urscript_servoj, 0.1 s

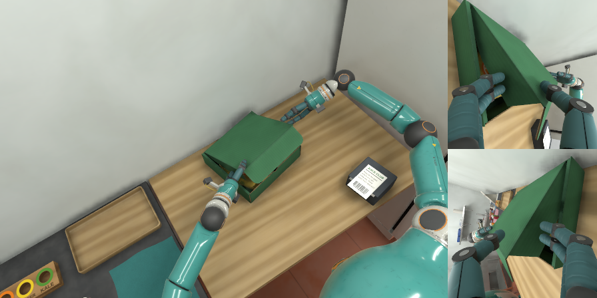R joints 89 67 -40 68 -46 69 -86, 661 -187 174, 21 88 -42, 29 -47 -83, 58, tips 0 -38 146, 12 37 147, -12 37 147. L joints 82 72 -44 116 -110 32 -8, 600 67 159, 58 -73 -37, -14 -53 84, 58, tips 0 38 145, 12 -37 147, -12 -37 147. Torso joints 366. Base. Camera 53 297 1189, 52 -19 -83, -53 -83 -15
servoj([1.5617, 1.1720, -0.7039, 1.1816, -0.8092, 1.2073, -1.5030]) # right
rq_move(139) # right
set_thumb([0.000, -0.038, 0.146]) # right
set_index([0.012, 0.037, 0.147]) # right
set_middle([-0.012, 0.037, 0.147]) # right
servoj([1.4307, 1.2648, -0.7704, 2.0324, -1.9253, 0.5554, -0.1383]) # left
rq_move(137) # left
set_thumb([0.000, 0.038, 0.145]) # left
set_index([0.012, -0.037, 0.147]) # left
set_middle([-0.012, -0.037, 0.147]) # left
set_torso([0.366])
set_base([0.000, 0.000, 0.0000])

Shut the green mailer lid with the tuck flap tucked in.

servoj([1.6224, 1.1848, -0.7503, 1.1695, -0.8579, 1.2309, -1.4166]) # right
rq_move(140) # right
servoj([1.4545, 1.2728, -0.7756, 2.0336, -1.8895, 0.6010, -0.1300]) # left
rq_move(143) # left
set_thumb([0.000, 0.036, 0.146]) # left
set_middle([-0.012, -0.035, 0.147]) # left
